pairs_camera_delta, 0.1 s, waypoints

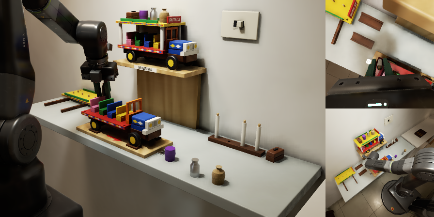R -201 -43 1138, 5 83 55, 98 6 -18, 21. Base. Camera 1222, 1 -95 -32

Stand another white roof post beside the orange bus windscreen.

position x=+0 y=-38 z=-13 rotation rx=+0.5 ry=+0.3 rz=+0.6 | base forward=+0 left=+0 turn_left=+0.0
